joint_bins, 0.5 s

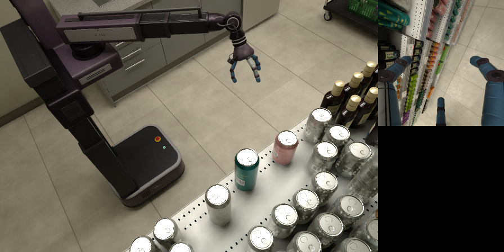R joints 41 95 139 -23 -72 -115, 558 -559 1169, -1 -48 -88, 21 86 -47, 126, tips 0 -71 147, 61 35 147, -61 35 147. Torso joints 904. Camera -87 -1208 2094, 24 53 -81, 81 -57 -13

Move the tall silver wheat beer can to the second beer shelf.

157 114 113 111 160 126 227 128 128 128 128 128 128 128 128 128 128
